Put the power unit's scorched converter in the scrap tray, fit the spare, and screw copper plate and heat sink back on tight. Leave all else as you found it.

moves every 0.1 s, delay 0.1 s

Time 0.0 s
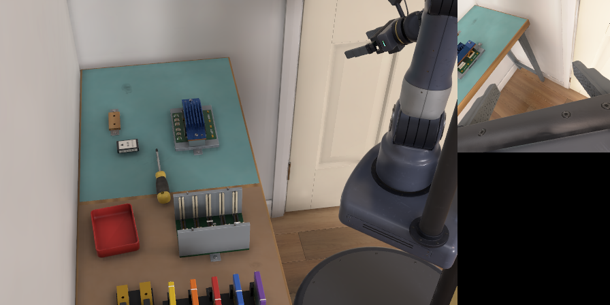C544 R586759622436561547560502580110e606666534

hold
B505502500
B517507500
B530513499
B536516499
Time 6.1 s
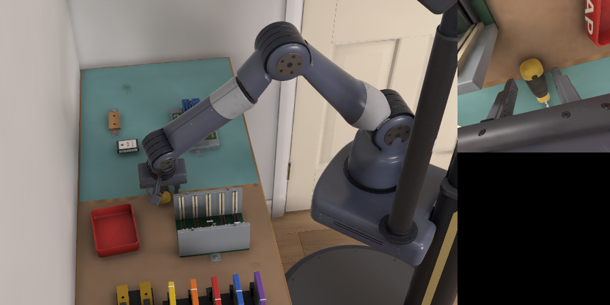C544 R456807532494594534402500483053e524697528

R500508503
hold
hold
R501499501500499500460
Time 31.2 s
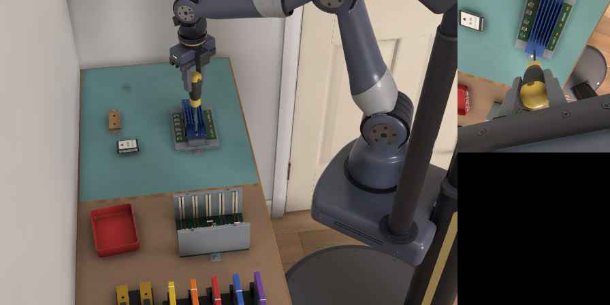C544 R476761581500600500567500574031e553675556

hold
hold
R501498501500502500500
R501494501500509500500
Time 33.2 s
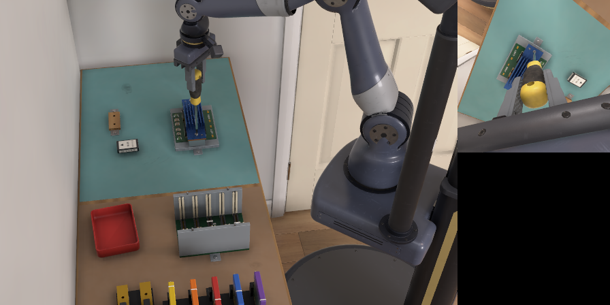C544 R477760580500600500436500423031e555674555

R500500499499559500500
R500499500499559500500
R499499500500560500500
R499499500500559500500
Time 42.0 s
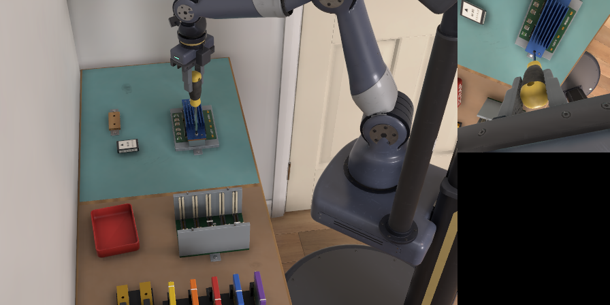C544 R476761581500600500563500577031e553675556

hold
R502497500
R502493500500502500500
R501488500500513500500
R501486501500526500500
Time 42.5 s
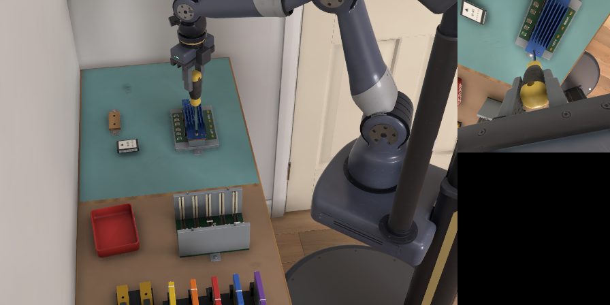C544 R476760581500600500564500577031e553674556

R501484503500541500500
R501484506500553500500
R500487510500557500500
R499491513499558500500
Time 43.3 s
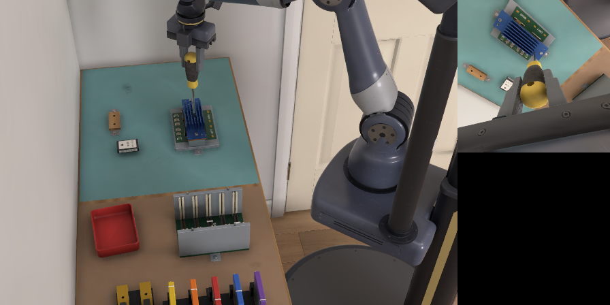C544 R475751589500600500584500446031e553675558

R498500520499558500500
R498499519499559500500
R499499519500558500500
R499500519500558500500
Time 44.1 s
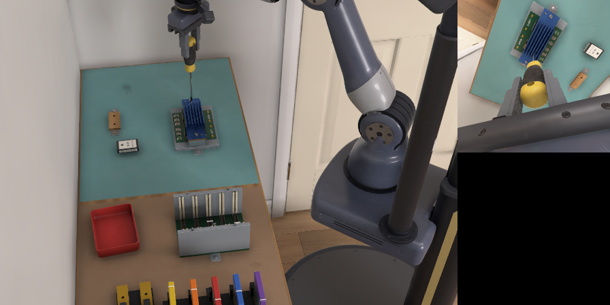C544 R473752605500600500432500427031e548679566

R498500519500558500500
R499499518500553500500
R500499513500539500500
R500499508500525500500
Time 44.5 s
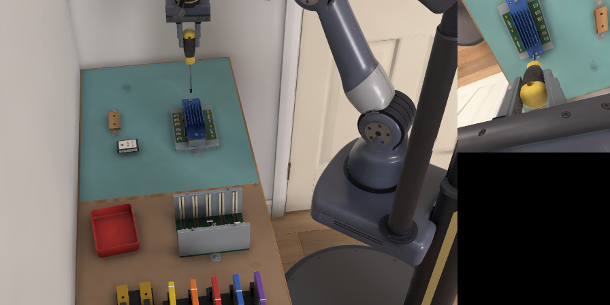C544 R472752614500600500400500503031e545682571

R500500504500516500500
R500499503500511500500
R501498503500509501500
R501499503500508501500
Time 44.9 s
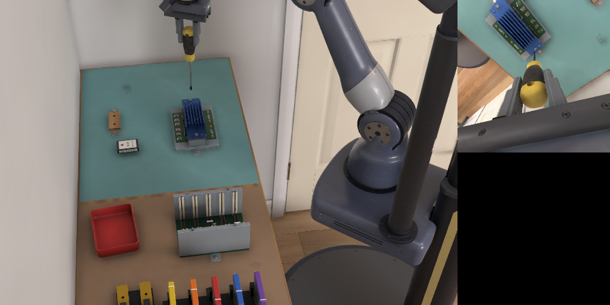C544 R472752616500600500405501531031e544683572

R502499501500505500500
R501499500
hold
R501499500500500500500
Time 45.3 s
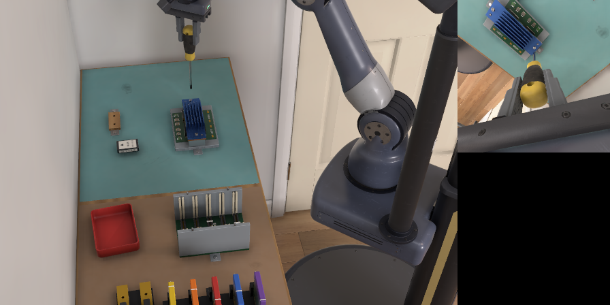C544 R472752617500600500408500538031e544684572

hold
hold
R501509499
R500518499
R500519499
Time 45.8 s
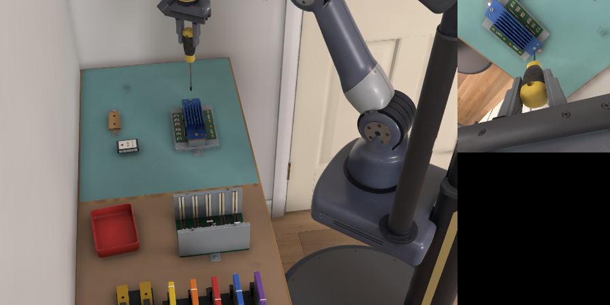C544 R472755617500600500408500539031e544684573

R500515499
R501511499
R501507499
R501503500
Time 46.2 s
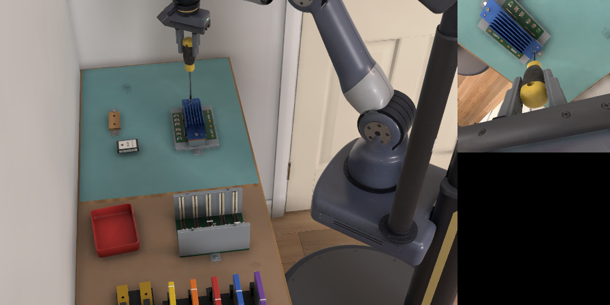C544 R472761617500600500408500538031e543685573

hold
R501500500
hold
R501500500500497500500
R502501500501477500500
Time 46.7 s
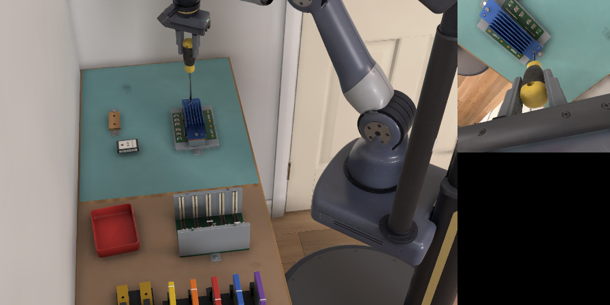C544 R471762617500600500408500538031e543685573

R503502500501456500500
R503502501501446500500
R502502501500444500500
R502501501500444500500
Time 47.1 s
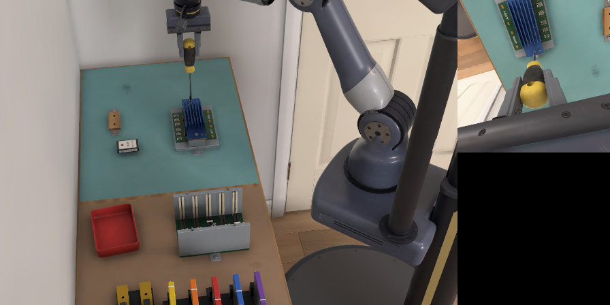C544 R472762617500600500403500475031e543684573

R502501501501445500500
R502501502501444500500
R502501502500444500500
R501501502500445500500
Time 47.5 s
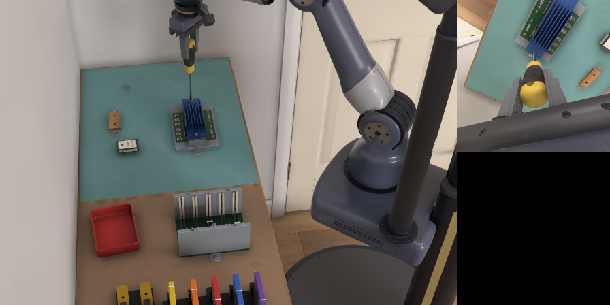C544 R472762617500600500454500411031e543684573

R501501501501444500500
R501501501501444500500
R500501502501443500500
R500501502501444500500
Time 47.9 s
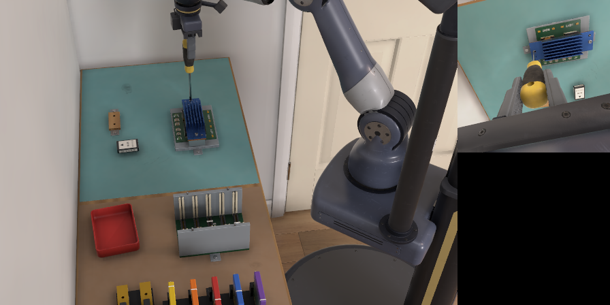C544 R472762618500600500535500406031e543685573

R500501501501444500500
R500501501501444500500
R499501501501444500500
R500501500501444500500
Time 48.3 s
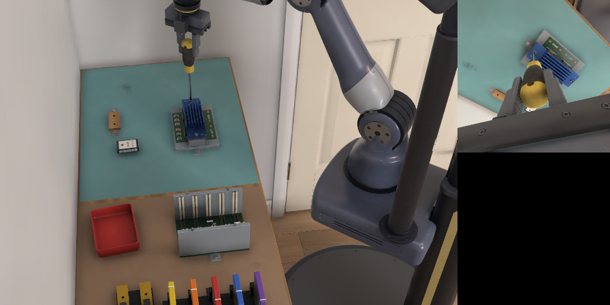C544 R472762618500600499593500463031e543685574

R500501500501444500500
R500501500501443501500
R500501499501448500500
R500501500501468500500
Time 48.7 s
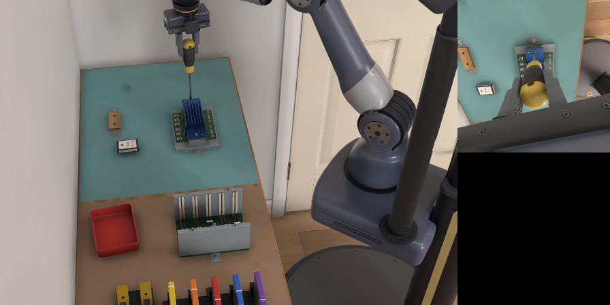C544 R471762618500600499590500544031e542686574

R501501500500488500500
hold
hold
R501497500501503500500
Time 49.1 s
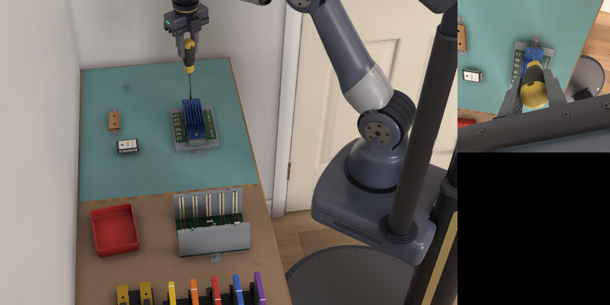C544 R471762618500600499580500560031e542686574

R502494500501509500500
R503494500500529500500
R503497500500548501500
R502499501500557500500
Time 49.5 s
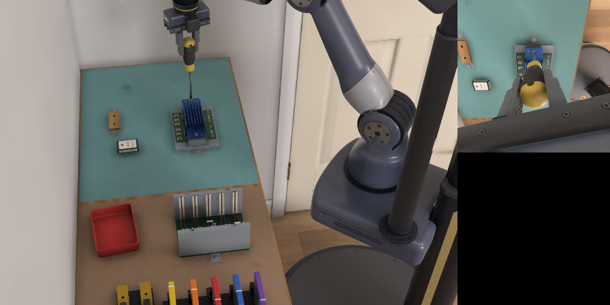C544 R471761618500600500594500533031e542685573

R502499500499558500500
R502499500499559500500
R503498500500558500500
R503499500500558500500
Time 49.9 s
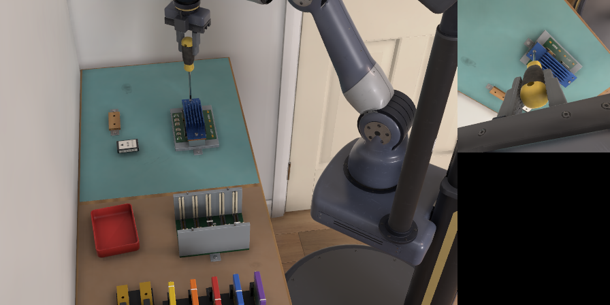C544 R472760618500600500586500449031e543685573

R503499499499559500500
R502499499499559500500
R502499499499558500500
R501499498500559500500
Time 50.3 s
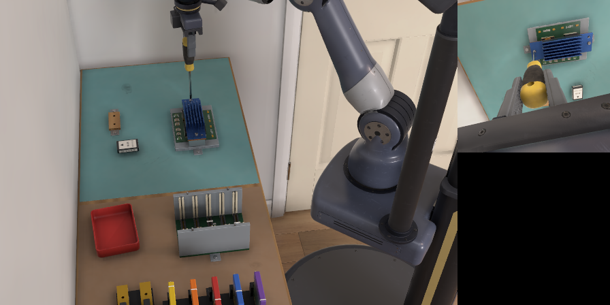C544 R472760618500600500516500401031e543684573

R501499498500559500500
R501499498499559500500
R501499499499559500500
R500499499500559500500
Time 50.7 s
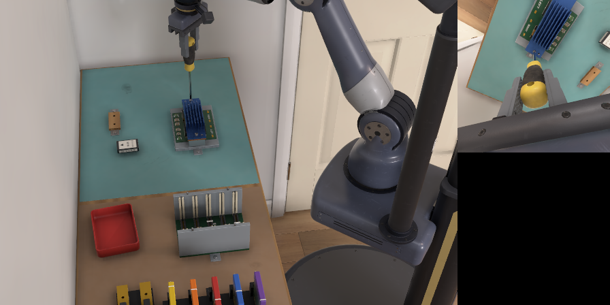C544 R472760617500600500434500425031e544684573

R500499498500559500500
R500499499500559500500
R500499499499559500500
R500499500499559500500
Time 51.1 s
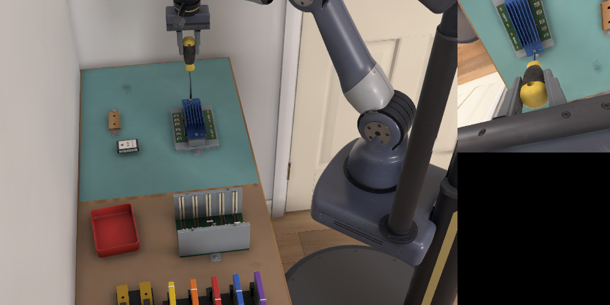C544 R472760617500600500400500502031e543684573

R500499500500560500500
R500499500500560500500
R500500500500555500500
R500503501500535500500
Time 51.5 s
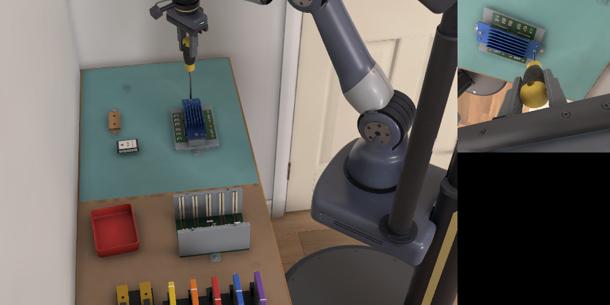C544 R471760617500600500438500579031e543685573

R501506500500509500500
R502504499500477501500
R503502499501453501500
R502502500501442500500
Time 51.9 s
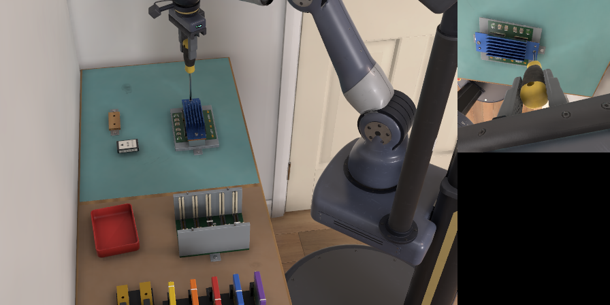C544 R471762617500600500436500576031e543685573

R502502500501439500500
R502502500500439500500
R502502501500440500500
R502502501501440500500
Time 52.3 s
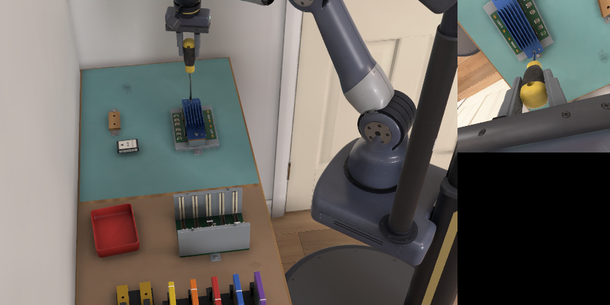C544 R472762617500600500400500498031e543684573

R502502501501440500500
R502502501501439500500
R502502502500440500500
R501502502500439500500
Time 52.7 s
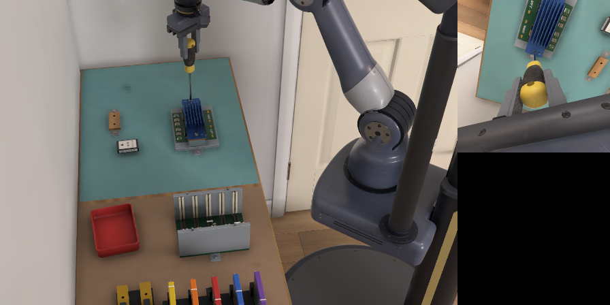C544 R472762617500600500439500421031e543684573

R501502501501440500500
R501502501501439500500
R500502501501438500500
R500502501500439500500
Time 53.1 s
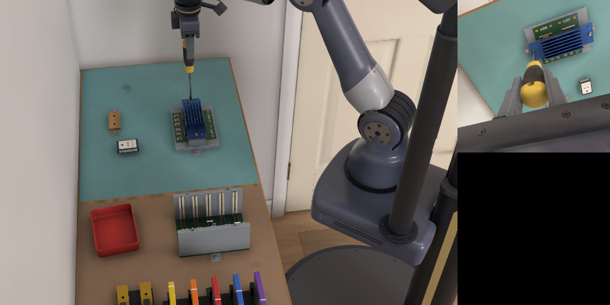C544 R472762618500600500522500403031e543685573

R500502501501439500500
R500502501501440500500
R500502500501439500500
R500502500500439500500
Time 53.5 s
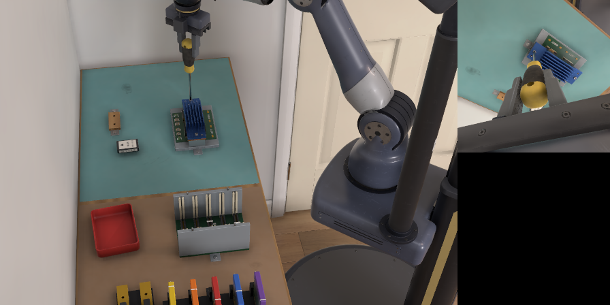C544 R472762618500600500590500456031e543685574

R500502500501439500500
R500502500501440500500
R500502499501443500500
R500502500500464500500
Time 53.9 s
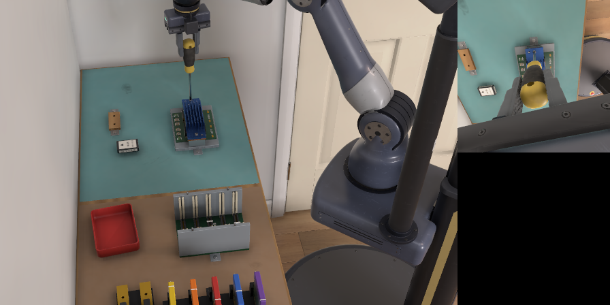C544 R471762618500600500591500542031e543685574

hold
R501502500500497500500
hold
R501501500
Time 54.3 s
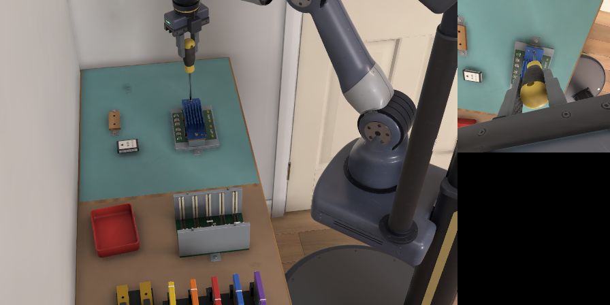C544 R471762618500600500580500560031e542685574

R501498500500502500500
R501495500500509500500
R502494500500528500500
R503496501500547500500
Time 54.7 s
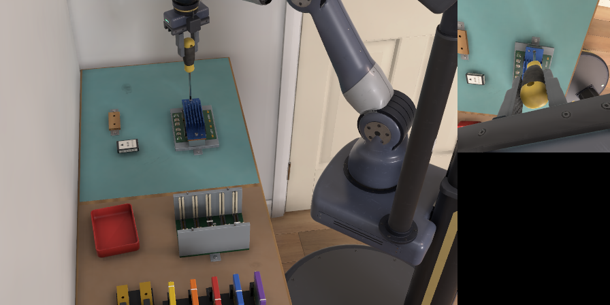C544 R471761618500600500587500550031e542685574

R503498501500556500500
R502499500499559500500
R502499500499559500500
R503499500500559500500
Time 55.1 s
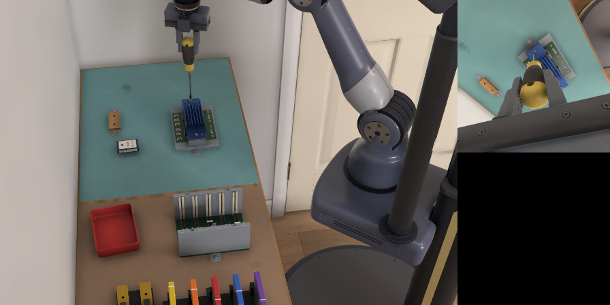C544 R472760618500600500595500470031e543685573

R503499499500558500500
R502499499499559500500
R502499499499559500500
R502499499499558500500
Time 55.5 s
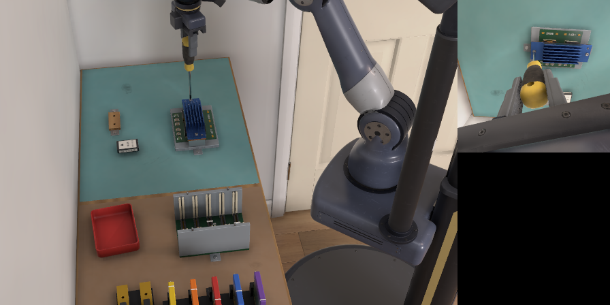C544 R472760618500600500537500407031e543684573

R502499498499558500500
R501499498500558500500
R501499499500560500500
R501499499499559500500
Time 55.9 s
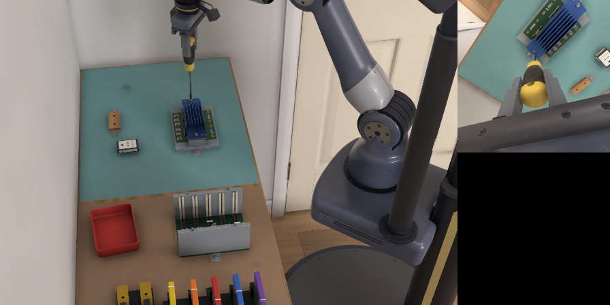C544 R472760617500600500452500412031e544684573

R500499499499558500500
R500499499500558500500
R500499499500559500500
R500499499499558500500
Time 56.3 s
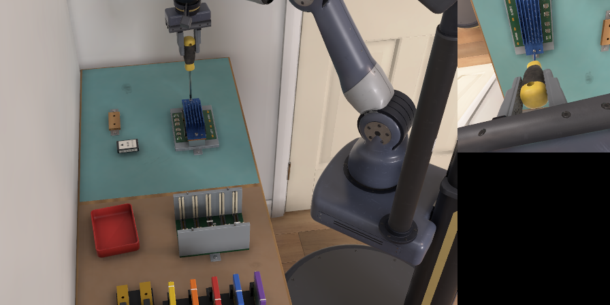C544 R472760617500600500402500482031e543684573

R500499499499558500500
R500499500500559500500
R500499500500558500500
R500500500500555500500
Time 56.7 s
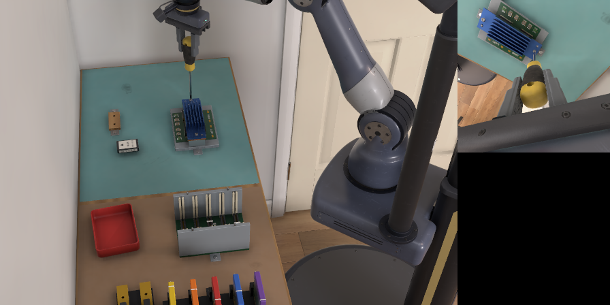C544 R471760617500600500423500564031e543685573

R500503500500534500500
R501506500500508500500
R502504500500478500500
R502503500500453500500
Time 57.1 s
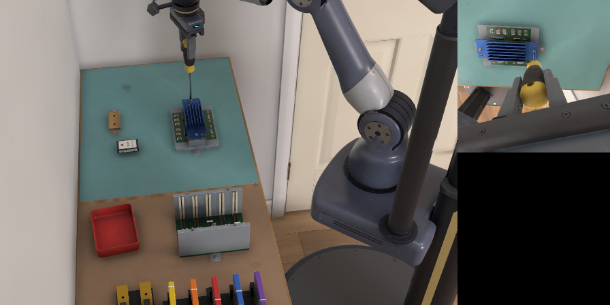C544 R471761617500600500450500586031e542685573

R502502500501442500500
R503502500501441500500
R503502500500439500500
R502502501500440500500
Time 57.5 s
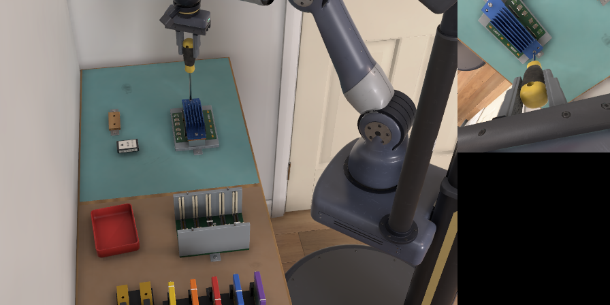C544 R472762616500600500402500521031e543685573

R502502501500439500500
R502502501501439500500
R502502501501440500500
R502502501501439500500
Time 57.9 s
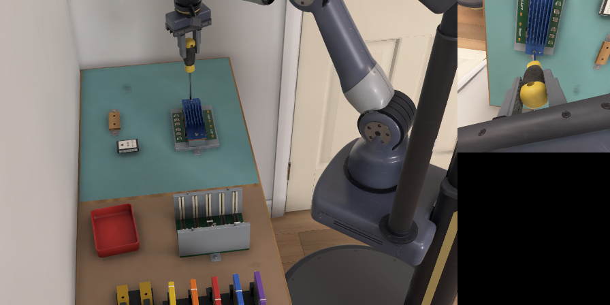C544 R472762617500600500423500437031e543684573

R501502502500440500500
R501502502500439500500
R501502501501439500500
R501502501501439500500
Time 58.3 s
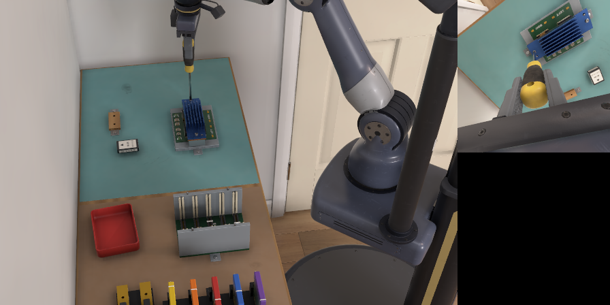C544 R472762617500600500501500400031e543685573

R500502501501439500500
R500502501500440500500
R500502501501440500500
R500502500501441500500
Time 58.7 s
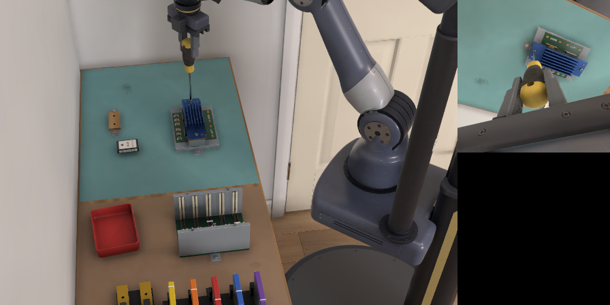C544 R472762618500600500578500438031e543685573

R500502500501439500500
R500502500501440500500
R500502500501440500500
R500502500501444500500
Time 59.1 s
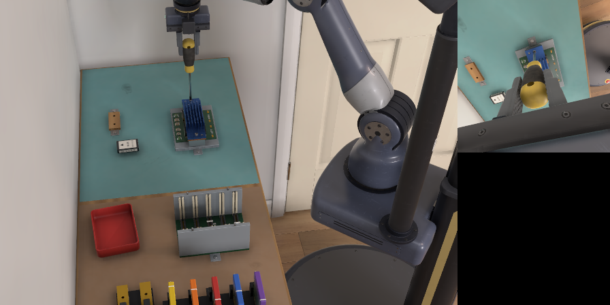C544 R471762618499600500598501522031e543685573

R500502500500464500500
R501502500500487500500
R501502500
hold
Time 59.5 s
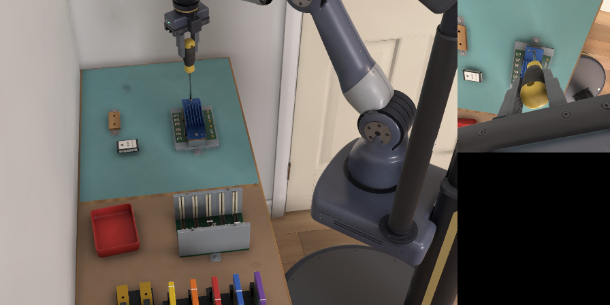C544 R471762618500600500580500560031e542685574

R501501500
R501498500500502500500
R501494500500509500500
R502494501500528500500
R502497501500547500500
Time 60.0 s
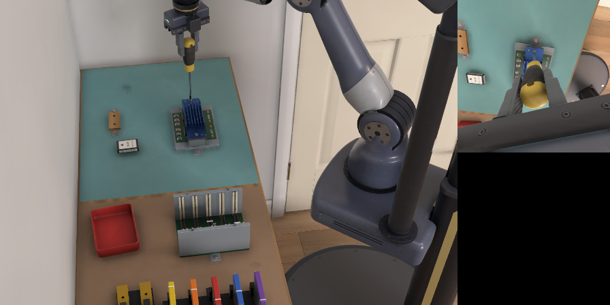C544 R471760618500600500586500550031e543685573

R502499500500556500500
R503499500499560500500
R503499500499559500500
R503499500499559499500
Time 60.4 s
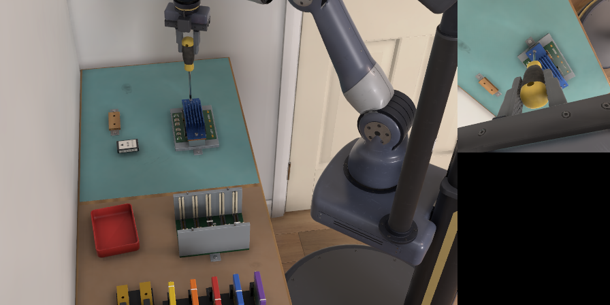C544 R472760618500600500595500470031e543685573

R502499499500559499500
R502499499500560500500
R502499499500559500500
R502499499499558500500
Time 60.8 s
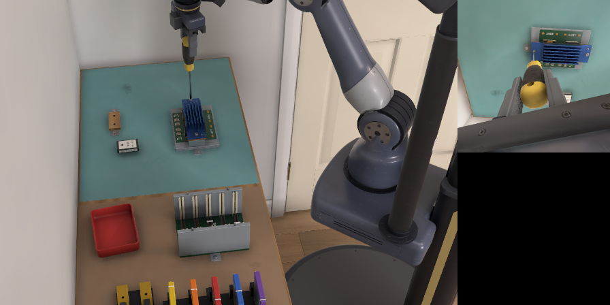C544 R472760618500600500537500407031e543685573

R501499498499558500500
R502499498500559500500
R501499499500559500500
R501499499500559500500
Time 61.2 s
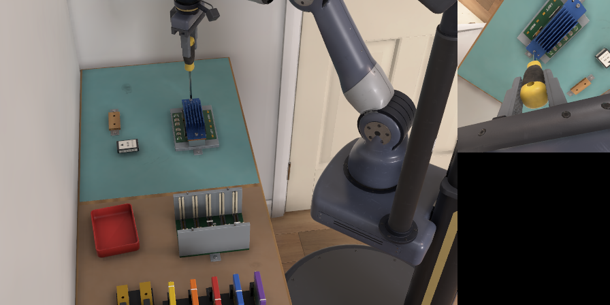C544 R472760617501600500452500412031e543684573

R500499499499558500500
R500499498499558501500
R500499499500559500500
R500499499500559500500
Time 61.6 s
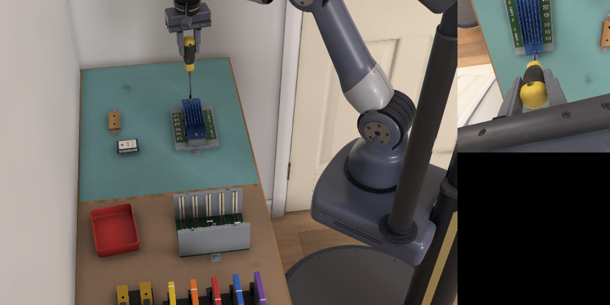C544 R472760617500600499402500481031e543684573

R500499500500559500500
R500499500500559500500
R500499500500559500500
R500500500500556500500
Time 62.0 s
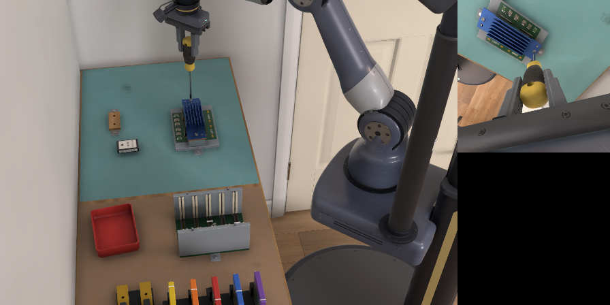C544 R471760617500600500423500564031e543685573

R501503500500535500500
R501506500500509501500
R501504500500477501500
R502503500500453500500
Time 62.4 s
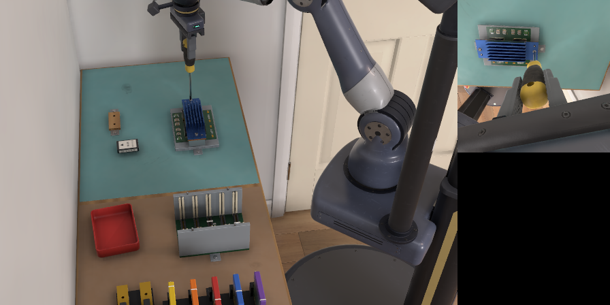C544 R471761617500600500450500586031e543685573

R502502500500443500500
R502502500500440500500
R502502500501440500500
R502502500501440500500
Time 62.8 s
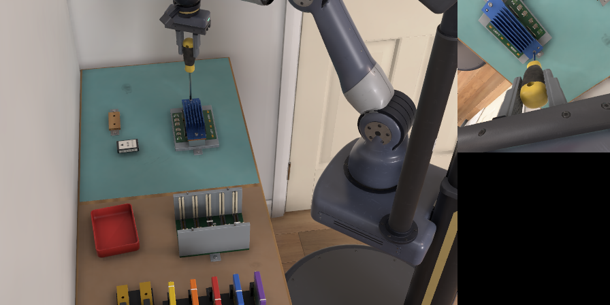C544 R472762617500600500402500520031e543685573

R502502501500440500500
R502502501500440500500
R502502501500439500500
R502502501500439500500
